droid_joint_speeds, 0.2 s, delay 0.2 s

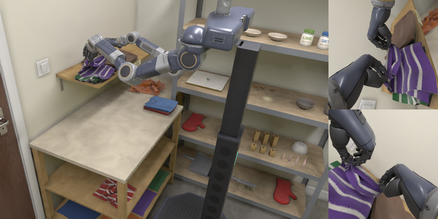R joints -14 47 12 65 -4 -45 -9, 753 -117 1241, 49 1 -87, 86 15 48, 0, tips 15 42 122, 21 56 125, 4 55 124, -13 53 122, -27 54 109. L joints 3 67 -38 42 58 -48 -54, 752 5 1237, 45 -4 -89, -43 86 -26, 2, tips 17 -40 123, 21 -57 125, 4 -57 125, -13 -51 122, -28 -53 109. Torso joints 843. Base. Camera -222 1259 1837, 31 -80 -50, -91 -40 7

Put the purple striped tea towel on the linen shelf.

[-0.02, -0.02, 0.02, 0.10, 0.00, -0.45, 0.05, 1.00, 0.000, 0.000, 0.000, 0.000, 0.000, 0.000, 0.000, 0.000, 0.000, 0.000, 0.000, 0.000, 0.000, 0.000, 0.000, 0.04, -0.08, -0.02, 0.12, -0.01, -0.28, 0.22, 1.00, 0.000, 0.000, 0.000, 0.000, 0.000, 0.000, 0.000, 0.000, 0.000, 0.000, 0.000, 0.000, 0.000, 0.000, 0.000, 0.000, 0.000, 0.000, 0.00]
